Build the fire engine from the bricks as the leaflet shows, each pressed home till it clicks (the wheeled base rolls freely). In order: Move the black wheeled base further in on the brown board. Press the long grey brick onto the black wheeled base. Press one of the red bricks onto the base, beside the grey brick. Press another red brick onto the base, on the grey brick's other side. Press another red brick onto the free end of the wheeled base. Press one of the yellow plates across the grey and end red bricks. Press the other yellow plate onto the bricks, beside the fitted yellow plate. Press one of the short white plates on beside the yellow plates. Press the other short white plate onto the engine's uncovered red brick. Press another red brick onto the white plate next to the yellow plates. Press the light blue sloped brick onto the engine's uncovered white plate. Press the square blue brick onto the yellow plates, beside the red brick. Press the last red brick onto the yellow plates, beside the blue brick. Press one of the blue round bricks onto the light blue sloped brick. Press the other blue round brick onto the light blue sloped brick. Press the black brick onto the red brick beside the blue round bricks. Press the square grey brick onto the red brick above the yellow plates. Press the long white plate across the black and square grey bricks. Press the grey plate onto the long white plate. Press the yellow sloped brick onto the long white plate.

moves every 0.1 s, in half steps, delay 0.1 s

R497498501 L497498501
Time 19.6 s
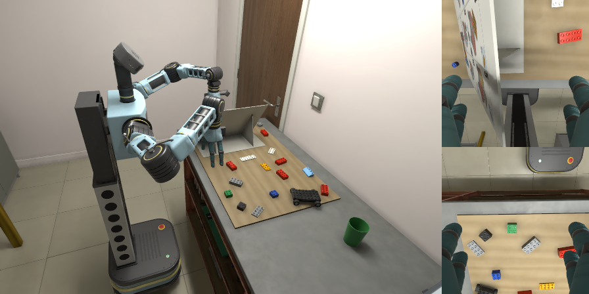C533 R497645464500600500464500593112t519434631i519566631m481566631r481434631e460613402 L495643558500600500536500407112t519566631i519434631m481434631r481566631e436601605

R497494501 L497496501
R497484501e502484501 L497484501e501486498
R497468501e502468501 L497468501e500470500
R496450501e502450501 L496450501e500452500
R496436501e501438503 L495436502e501442498
R496430501e501434503 L495430502e501438496
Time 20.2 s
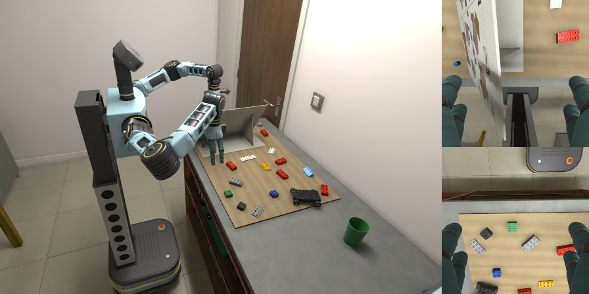C533 R498642464500600500464500593112t519434631i519566631m481566631r481434631e460609402 L495639558500600500536500407112t519566631i519434631m481434631r481566631e436597604

R497432501e501436503 L497432501e501440496
R497438501e501438503 L497438501e501442496
R497442501e501442503 L497442501e501444498
R497442501e502444501 L497444501e501446498
R495444502e502444501 L497444501e502446501
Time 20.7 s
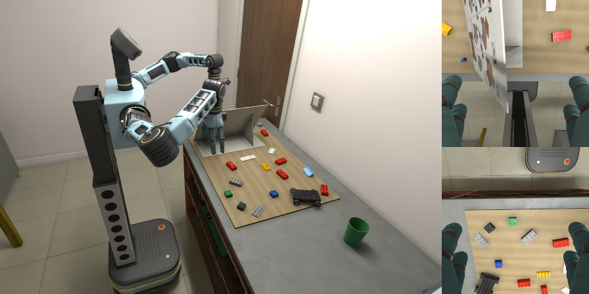C533 R498629464500600500464500593112t519434631i519566631m481566631r481434631e460597402 L495627558500600500536500407112t519566631i519434631m481434631r481566631e435586604

R495442502e502440501 L496442501e502444501
R495440502e502438501 L496440501e502442501
R497440501e500436500 L495440502e502440501
R497448501e500440500 L497448503e501442503
R497462501e500454500 L497462503e502456501
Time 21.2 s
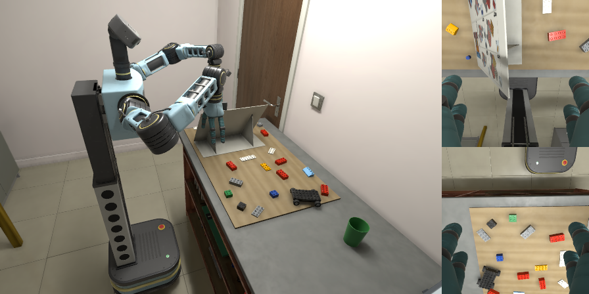C533 R497618464500600500464500593112t519434631i519566631m481566631r481434631e460586402 L495615558500600500536500407112t519566631i519434631m481434631r481566631e436574604

hold
R497490501
hold
hold
hold
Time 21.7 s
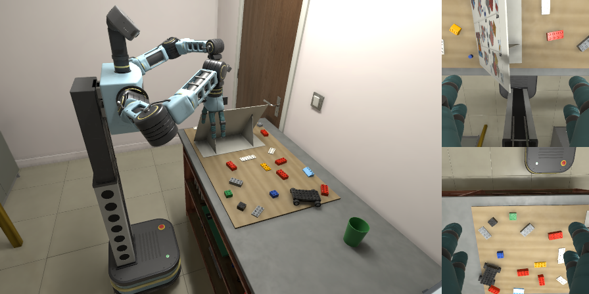C533 R498613464500600500464500593112t519434631i519566631m481566631r481434631e460580402 L495611558500600500536500407112t519566631i519434631m481434631r481566631e436569605

L496498501
hold
B501499498
B503493488
B506483473
B509473457
B512465444
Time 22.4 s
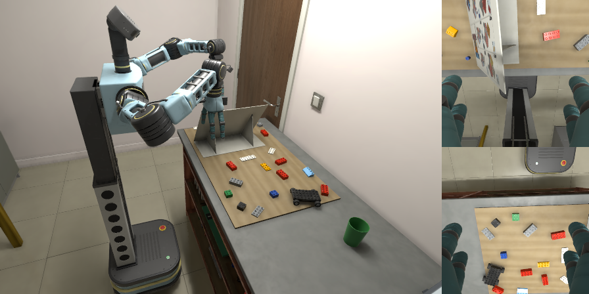C533 R497612460500600499468501595112t519434631i519566631m481566631r481434631e458580397 L498611553500600500533500405112t519566631i519434631m481434631r481566631e441569600

B514459434
B516455428
B516454426
B515456429
B513460435
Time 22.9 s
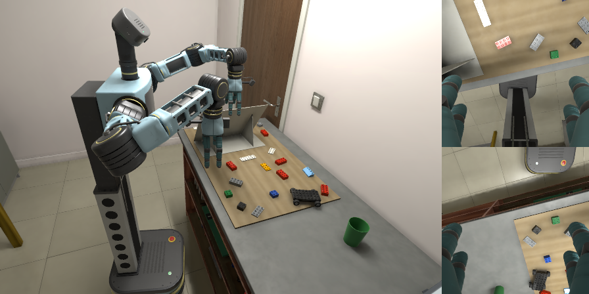C533 R498613420500600500488500599112t519434631i519566631m481566631r481434631e443580366 L518611512499600500512500401112t519566631i519434631m481434631r481566631e474569568

B511466445
B509474458
B506483473
B504493487
B506496489
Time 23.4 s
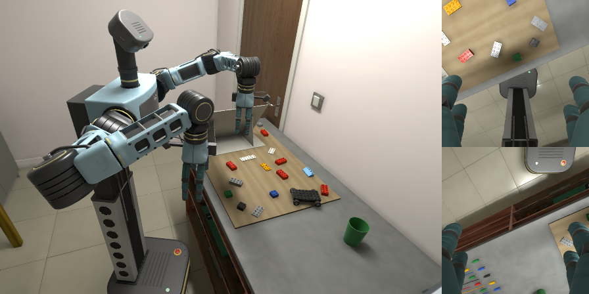C533 R488613383500600501509499600112t519434631i519566631m481566631r481434631e427580344 L527611468500600501492501400112t519566631i519434631m481434631r481566631e494569538

B512493478
B521485460
B528479445
B534474434
B537472428
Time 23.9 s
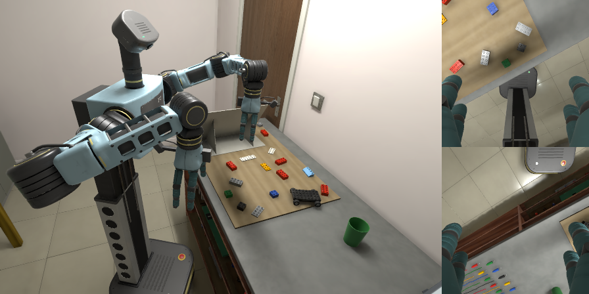C533 R486612372500600499519501598112t519434631i519566631m481566631r481434631e421580337 L533610453500600500481500402112t519566631i519434631m481434631r481566631e508569521

B538472426
B536473429
B532475436
B527480446
B520485460
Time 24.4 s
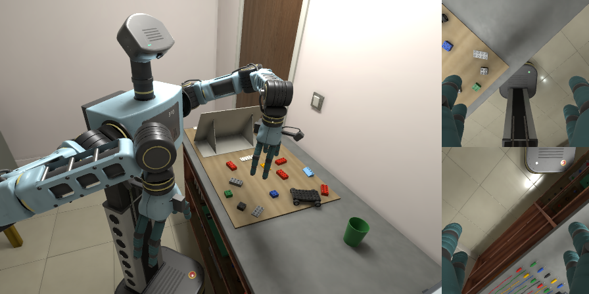C533 R474613336500600500543500590112t519434631i519566631m481566631r481434631e402581321 L541611403500600501457500410112t519566631i519434631m481434631r481566631e533569479

B512491476
hold
hold
hold
hold
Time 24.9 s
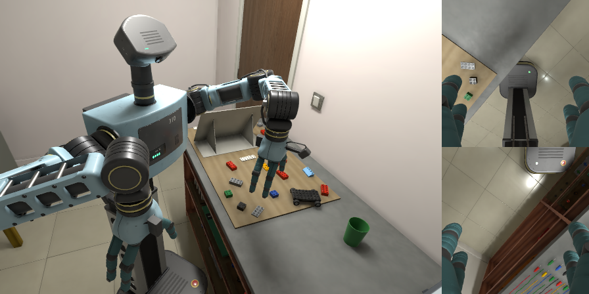C533 R468613326500600500550500586112t519434631i519566631m481566631r481434631e396580317 L540611387500600501450501413112t519566631i519434631m481434631r481566631e539569464

hold
hold
R499500498
hold
hold
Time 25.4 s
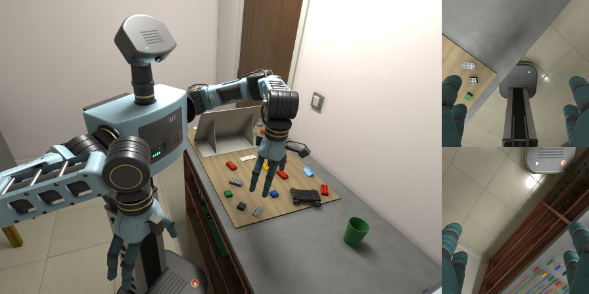C533 R469613327500600500550500586112t519434631i519566631m481566631r481434631e396580317 L540611388500600501450501413112t519566631i519434631m481434631r481566631e539569464

hold
hold
hold
hold
E513500
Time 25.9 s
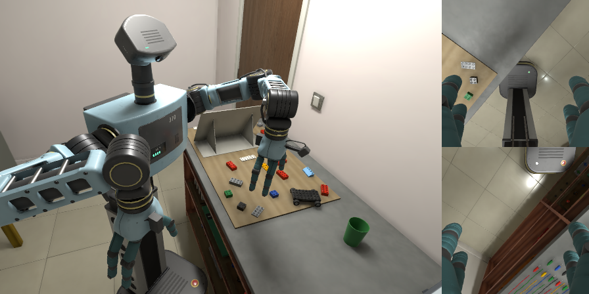C533 R468613327500600500550500586112t519434631i519566631m481566631r481434631e396580317 L540611388500600500450500413112t519566631i519434631m481434631r481566631e539569464

E538501
E572503
E605504
E630505
E642505
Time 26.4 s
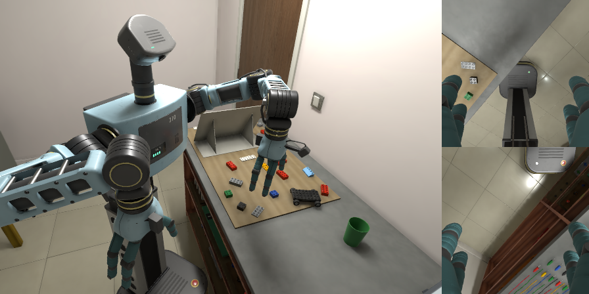C533 R468613327500600500550500586112t519434631i519566631m481566631r481434631e396580317 L540611388500600500450500413112t519566631i519434631m481434631r481566631e539569464

E639505
E622505
E593504
hold
hold
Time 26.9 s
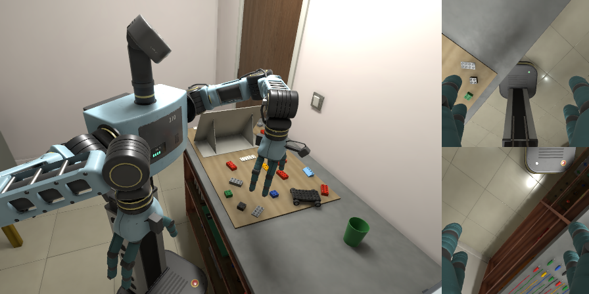C533 R468613327500600500550500586112t519434631i519566631m481566631r481434631e396580317 L540611388500600500450500413112t519566631i519434631m481434631r481566631e539569464

hold
hold
hold
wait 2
L514516522500480500500t500493500i500507500m500507500r500493500
L533534542500458500500t500488500i500512500m500512500r500488500
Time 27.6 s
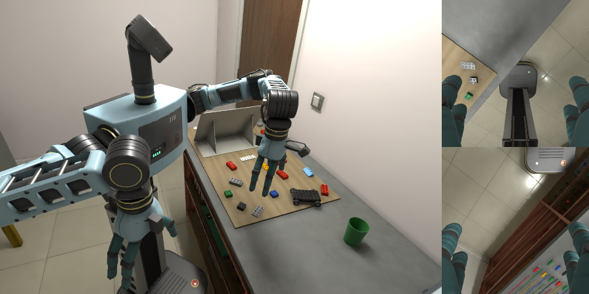C533 R468613327500600500550500586112t519434631i519566631m481566631r481434631e396580317 L540611388500600500450500413112t519566631i519434631m481434631r481566631e539569464

L553556565500428500500t500488500i500512500m500512500r500488500
L569572582500404500500t500494500i500505500m500505500r500495500
L578582591500390500500t500492501i500512502m500512502r500488502
L582588597500382500500t500497500i500504500m500504500r500496500
L581590599500380500500t500491501i500514501m500514501r500486501
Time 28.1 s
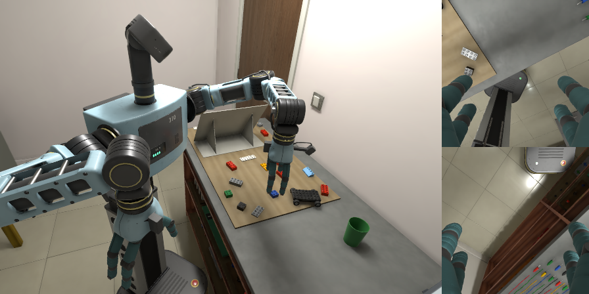C533 R468613327500600500550500586112t519434631i519566631m481566631r481434631e396580317 L548619397500600500486500401092t519554631i519445631m481445631r481555631e543573475

L583592600500380500500t500501500i500499499m500499499r500501499e507532581
L583590600500380500500t500493500i500509500m500509500r500491500
L583592600500380500500t500504499i500495499m500495499r500505499
L585590601501380498500t500503499
L585592599501380498500
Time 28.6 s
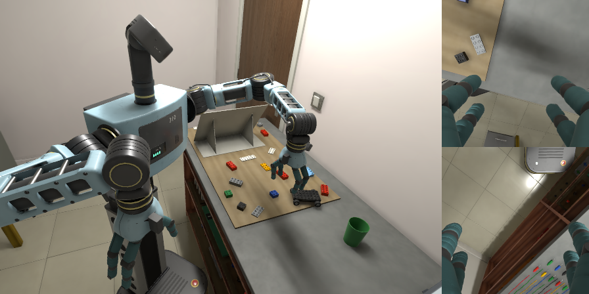C533 R468613327500600500550500586112t519434631i519566631m481566631r481434631e396581317 L566639418499600500568500427074t519546632i519455632m481455632r481545632e545580492

L585592599501380498500i500496499m500496499
L583592600500380500500
L583590600500380500500
L583590600500380500500e496530522
L585590599501380498500
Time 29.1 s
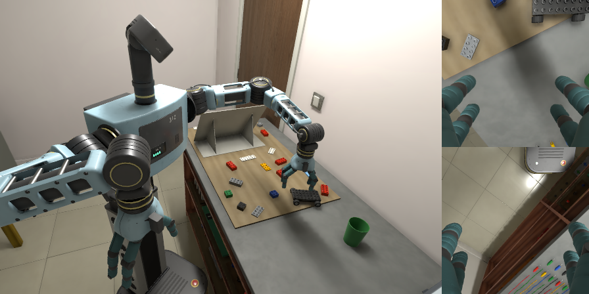C533 R469613327500600500550500586112t519434631i519566631m481566631r481434631e396581317 L581655435499600499600500491085t519551631i519449631m481449631r481550631e544588502

L585590599503380499500
L584590598501380498500
L581590595501380498500
L572586586501380498500
L562578574501382498500
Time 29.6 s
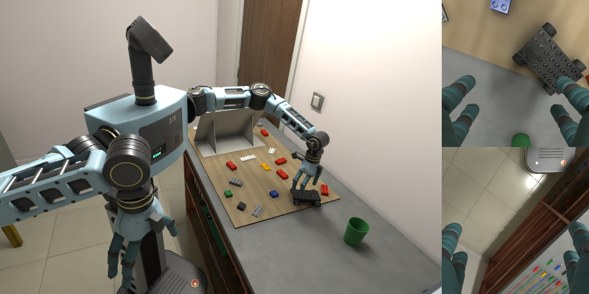C533 R469613327500600500550500586112t519434631i519566631m481566631r481434631e396581318 L600675456499600500569501572086t519551631i519449631m481449631r481550631e544595502

L546568556501396498500
L533556538501414498500
L517538519501444498500
L506520510
hold
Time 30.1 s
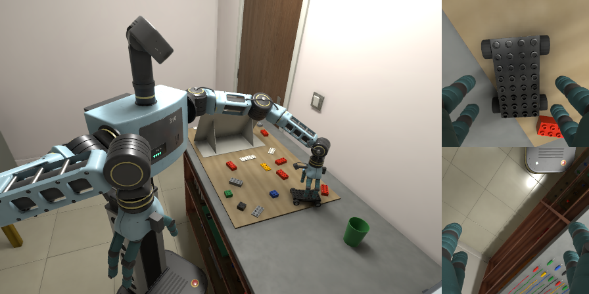C533 R469613328500600500550500586112t519434631i519566631m481566631r481434631e396581317 L609688467499600500513500599086t519551631i519449631m481449631r481550631e545603496

L499500502
hold
hold
L496526500t500495500i500505500m500505500r500496500
L493552501
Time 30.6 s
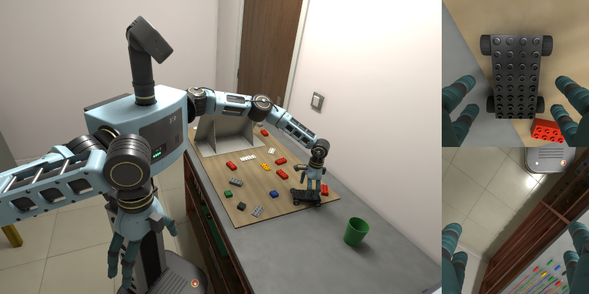C533 R469613327500600500550500586112t519434631i519566631m481566631r481434631e396581318 L610690467500600500504500600086t519551631i519449631m481449631r481550631e545604496

L492558503t500495500i500505500m500505500
L495544502i500504500m500504500r500497500
L496524503t500491500i500514500m500514500r500487500
Lt500497500i500505500m500505500r500496500
Lt500501500i500499500m500499500r500500499
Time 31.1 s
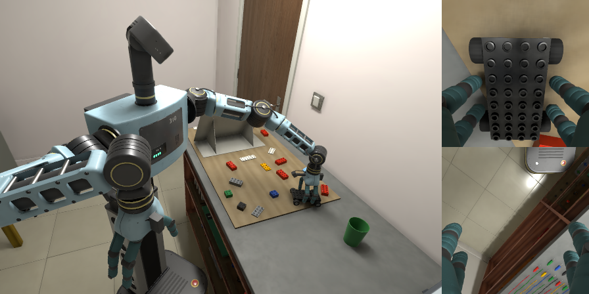C533 R469613327500600500550500586112t519434631i519566631m481566631r481434631e396581318 L609698467500600500504500600072t519544631i519456631m481456631r481545631e545609492

Lt500504500r500505500
Lr500504500
hold
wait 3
L495496502
hold
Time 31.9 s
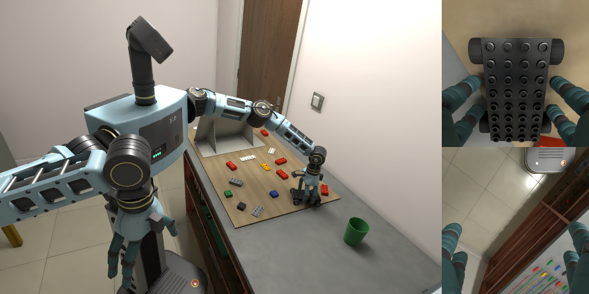C533 R469613327500600500550500586112t519434631i519566631m481566631r481434631e396581318 L609699468500600500504500600073t519545631i519456631m481455631r481545631e545610492

hold
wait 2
Lt500495500i500505500m500505500r500496500
L500498500
Li500505500m500505500r500496500
Lt500495500i500505500m500505500r500496500
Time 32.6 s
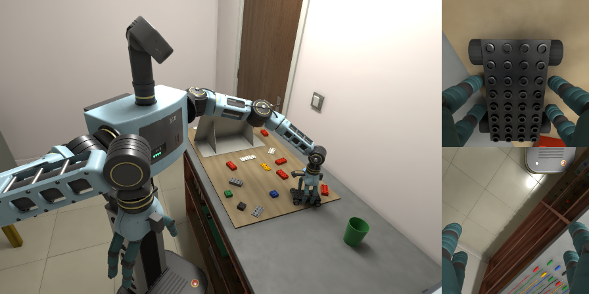C533 R469613327500600500550500586112t519434631i519566631m481566631r481434631e396581318 L609698468500600500504500600067t519541631i519458631m481458631r481543631e545609493

Lt500495500i500505500m500505500r500496500
Lt500495500i500505500m500505500r500495500
Lt500501500i500501500m500501500
Lt500498500i500503500m500503500
Lt500492499i500512499m500512499r500489499
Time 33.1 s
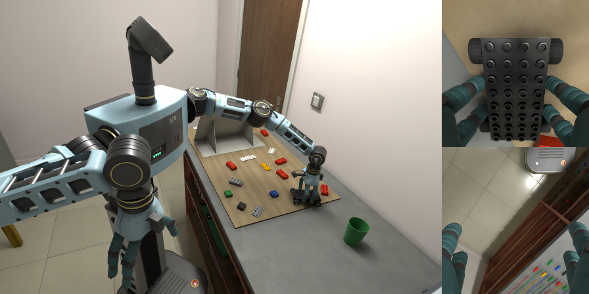C533 R469613327500600500550500586112t519434631i519566631m481566631r481434631e396581318 L609698468500600500504500600061t519538631i519461631m481462631r481539631e545610492

Lt500486498i500519497m500519497r500482497
L497492501t500485497i500522496m500522496r500479496
L497482501t500486498
L497464501
L494452504500502500500i500522496
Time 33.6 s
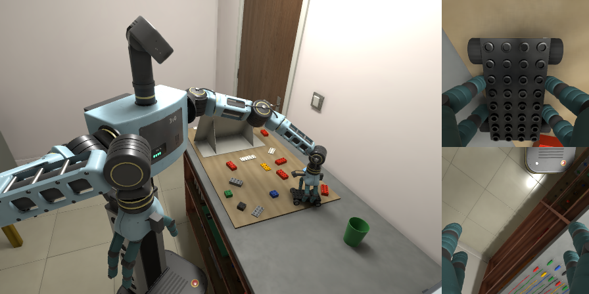C533 R469613327500600500550500586112t519434631i519566631m481566631r481434631e396581318 L609698467500600500504500600058t519537631i519463631m481463631r481537631e545609493

L472458517500508500500
L448472535500516500500
L418484556500528500500e470454608
L395490569500536500500
L378492579499542502500
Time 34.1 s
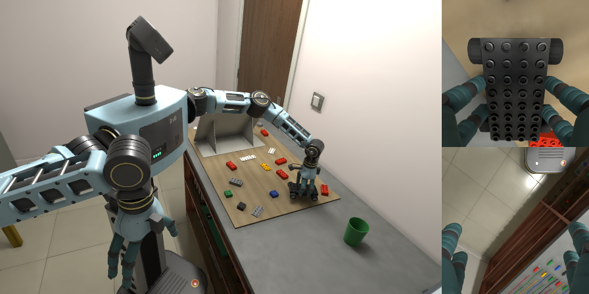C533 R469613327500600500550500586112t519434631i519566631m481566631r481434631e396581317 L604691471500600501511499599058t519537631i519463631m481463631r481537631e543602505

L367494582499546502500
L364494583499546502500
L363496585499546502500
L364496583499546502500
L367498582499548502500
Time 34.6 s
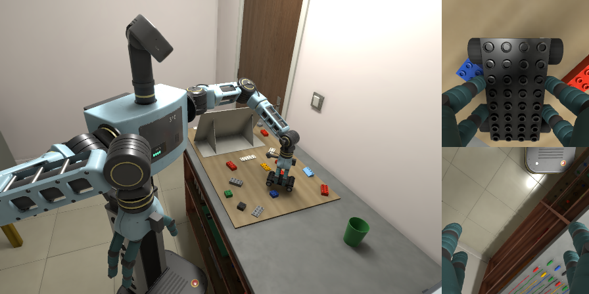C533 R469613328500600500550500586112t519434631i519566631m481566631r481434631e396580317 L582690486501600500537499593058t519537631i519463631m481463631r481537631e528597530

L376502578499548502500
L391510570502546501500
L416522555502540501500
L442532538502532501500
L465536521501520503500
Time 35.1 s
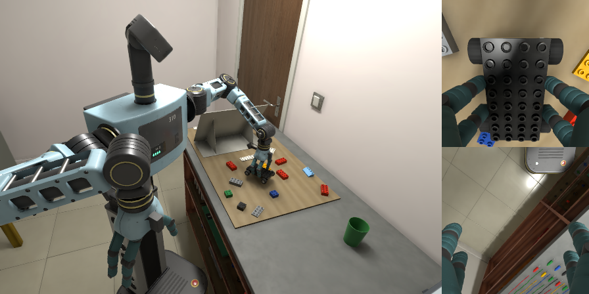C533 R468613328500600500550500586112t519434631i519566631m481566631r481434631e396580317 L557691502501600500566500575058t519537631i519463631m481463631r481537631e507598545

L483536512
L491528505
L496518503500502500500
L496510500
hold
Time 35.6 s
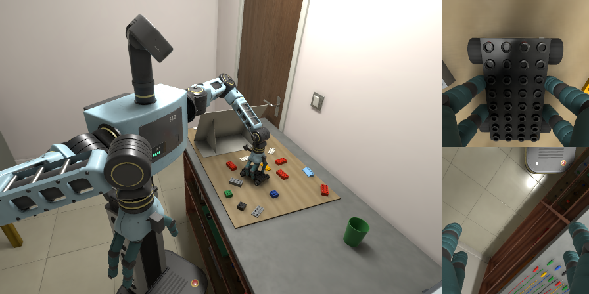C533 R469613328500600500550500586112t519434631i519566631m481566631r481434631e396580317 L553698504500600500572500569058t519537631i519463631m481463631r481537631e506598545

hold
hold
hold
hold
hold
